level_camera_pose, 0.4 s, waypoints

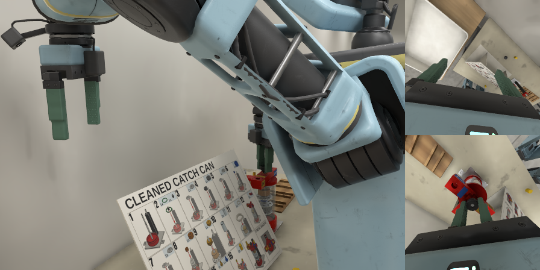R 177 322 1019, 0 100 0, 45 0 -89, 25. L -199 103 568, 0 100 0, 10 0 99, 110. Base. Camera 515, 0 21 98, 100 2 0
R544580505500600500545500411025 L450526392500600500510500599110 B500500500

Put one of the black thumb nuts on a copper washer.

R544581505500600500514500401020
